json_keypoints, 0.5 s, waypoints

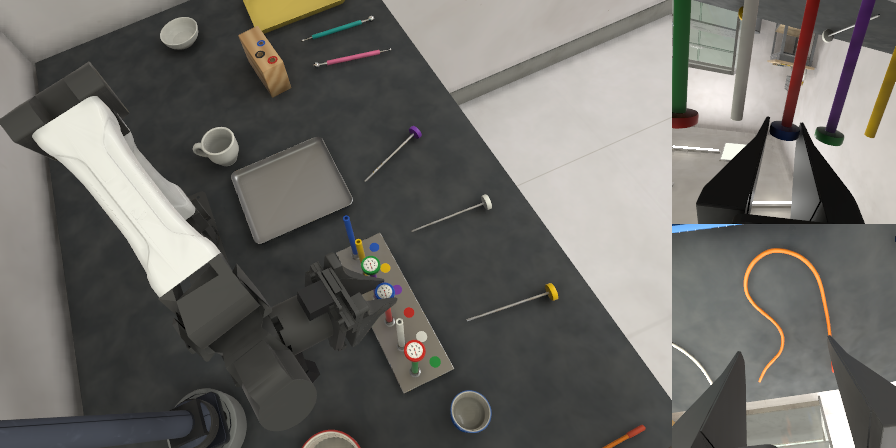R 397 -294 117, 0 2 -100, -3 100 2, 75. L 292 32 144, 96 13 -25, -14 99 0, 26. Camera 243 -157 723, 5 47 -88, 91 -38 -14
{"right": {"points": [397.0, -296.8, 237.2, 398.7, -341.5, 116.1, 396.1, -246.5, 118.3]}, "left": {"points": [177.2, 16.5, 173.6, 289.3, 55.3, 144.1, 295.6, 9.6, 144.1]}}

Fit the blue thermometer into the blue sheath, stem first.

{"left": {"points": [177.2, 17.8, 186.5, 289.2, 55.6, 156.6, 295.1, 12.2, 156.1]}}
